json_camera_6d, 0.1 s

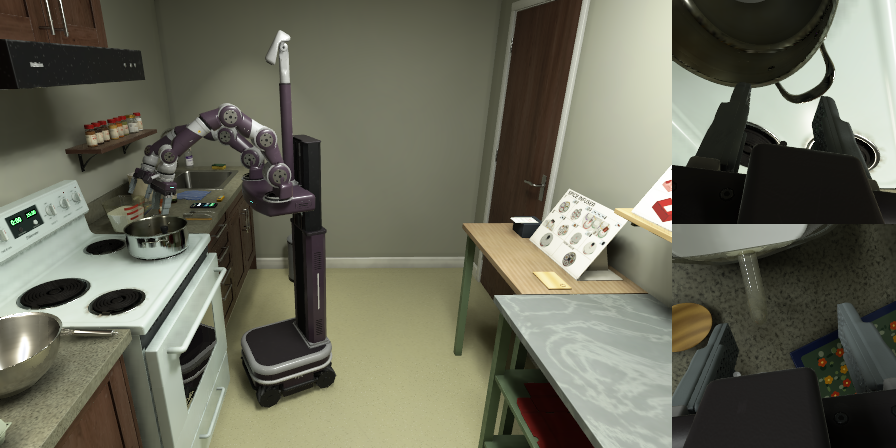R -1007 -156 2134, -30 95 -3, -95 -30 7, 80. L -697 -60 1654, -27 91 31, 81 39 -45, 50. Base. Camera 808, 0 -94 -35
{"right": {"position": [-1.007, -0.156, 2.134], "rotation": [-0.062, -0.052, -0.997, -0.951, -0.299, 0.075], "gripper": 0.080}, "left": {"position": [-0.697, -0.060, 1.654], "rotation": [0.526, -0.132, 0.840, 0.808, 0.386, -0.445], "gripper": 0.050}, "base": [0.000, 0.000, 0.000]}

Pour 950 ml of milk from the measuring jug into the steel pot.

{"right": {"position": [-1.007, -0.155, 2.135], "rotation": [-0.061, -0.052, -0.997, -0.951, -0.300, 0.074], "gripper": 0.080}, "left": {"position": [-0.697, -0.059, 1.654], "rotation": [0.526, -0.130, 0.841, 0.808, 0.387, -0.445], "gripper": 0.050}, "base": [0.000, 0.000, 0.000]}
